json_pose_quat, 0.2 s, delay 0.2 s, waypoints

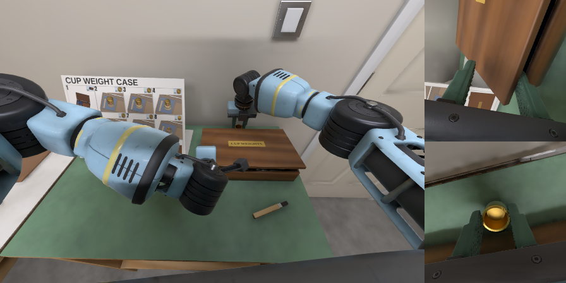R 687 -165 43, 13 -2 -99, -11 -99 0, 33. L 475 -16 100, 77 -7 -64, -64 6 -77, 51. Base. Camera 188 -7 484, 68 -6 -73, -8 -100 0
{"right": {"position": [0.687, -0.165, 0.043], "rotation": [0.004, 0.997, -0.053, 0.063], "gripper": 0.033}, "left": {"position": [0.475, -0.016, 0.100], "rotation": [0.285, -0.611, 0.668, -0.315], "gripper": 0.051}, "base": [0.000, 0.000, 0.000]}

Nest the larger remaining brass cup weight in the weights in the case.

{"right": {"position": [0.687, -0.165, 0.107], "rotation": [0.004, 0.997, -0.052, 0.064], "gripper": 0.000}, "left": {"position": [0.476, -0.016, 0.100], "gripper": 0.050}}
